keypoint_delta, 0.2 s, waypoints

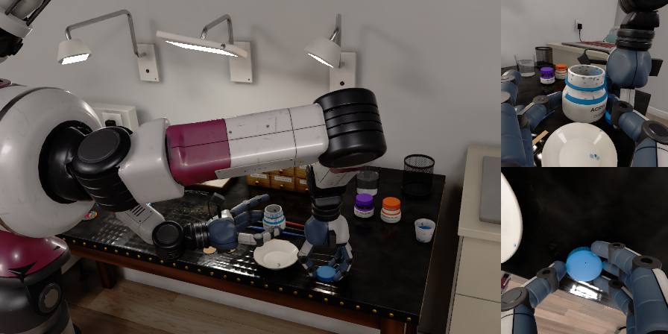R 121 739 912, 0 100 0, 99 0 12, 42, tips 0 -30 145, 23 17 147, 0 29 147, -23 17 147. L 4 646 970, 98 0 20, 20 0 -98, 42, tips 0 30 144, 23 -78 145, 0 -29 146, -23 -78 145. Camera 757, -3 46 89, 100 7 0

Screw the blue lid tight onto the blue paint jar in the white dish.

R500501500519500502480500498t500527490i500488495m500486496r500486495 L500500500497500515503500485t500468486i500500500m500547475r500500500
